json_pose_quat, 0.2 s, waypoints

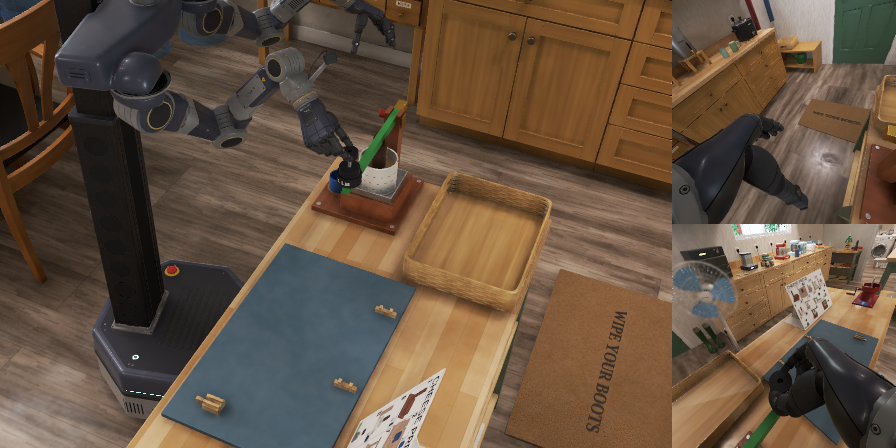R 528 -162 319, 65 11 -76, 15 -99 -2, 19, tips 15 23 124, 14 69 125, 6 45 63, -10 43 56, -22 42 51. L 524 349 292, 18 -27 -95, -82 -57 1, 96, tips 15 12 123, 21 -106 124, 4 -106 125, -13 -107 122, -28 -104 102. Base. Camera 695 -1633 1450, -9 73 -68, 99 15 3
{"right": {"position": [0.528, -0.162, 0.319], "rotation": [0.036, -0.935, -0.066, -0.348], "gripper": 0.019, "thumb": [0.015, 0.023, 0.124], "index": [0.014, 0.069, 0.125], "middle": [0.006, 0.045, 0.063], "ring": [-0.010, 0.043, 0.056], "little": [-0.022, 0.042, 0.051]}, "left": {"position": [0.524, 0.349, 0.292], "rotation": [0.081, 0.874, -0.458, 0.143], "gripper": 0.096, "thumb": [0.015, 0.012, 0.123], "index": [0.021, -0.106, 0.124], "middle": [0.004, -0.106, 0.125], "ring": [-0.013, -0.107, 0.122], "little": [-0.028, -0.104, 0.102]}, "base": [0.000, 0.000, 0.000]}

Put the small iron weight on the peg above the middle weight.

{"right": {"position": [0.528, -0.161, 0.316], "gripper": 0.004, "thumb": [0.017, 0.042, 0.120], "index": [0.018, 0.050, 0.119], "middle": [0.006, 0.044, 0.063], "little": [-0.021, 0.041, 0.051]}}
